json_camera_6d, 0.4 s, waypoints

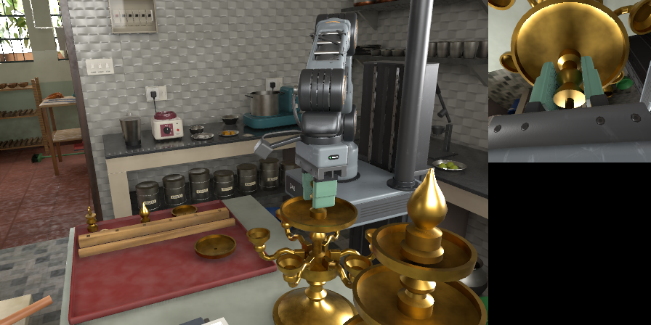R 133 60 678, 3 95 30, -27 -28 92, 29. Base. Camera 528, -3 -95 -31
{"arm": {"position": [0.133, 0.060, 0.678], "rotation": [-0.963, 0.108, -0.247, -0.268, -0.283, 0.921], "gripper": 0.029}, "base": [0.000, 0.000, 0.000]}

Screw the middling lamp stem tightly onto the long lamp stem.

{"arm": {"position": [0.134, 0.061, 0.678], "rotation": [-0.884, -0.111, 0.455, 0.467, -0.281, 0.839], "gripper": 0.000}, "base": [0.000, 0.000, 0.000]}
